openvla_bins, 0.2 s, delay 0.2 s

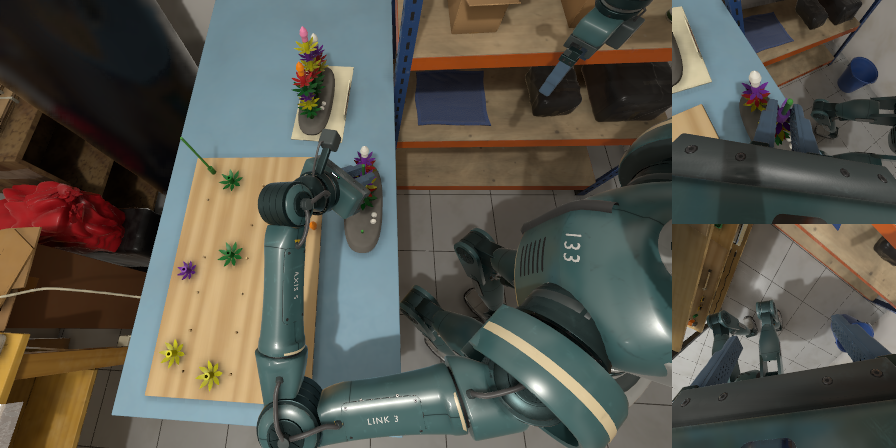R 444 -296 576, 8 33 94, 73 -66 17, 110. L 51 -95 576, 58 -32 75, 72 63 -29, 17. Base. Camera 681, -9 -33 -94

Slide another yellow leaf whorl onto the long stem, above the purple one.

128 128 128 128 128 128 255 125 130 125 128 128 128 69 128 128 128
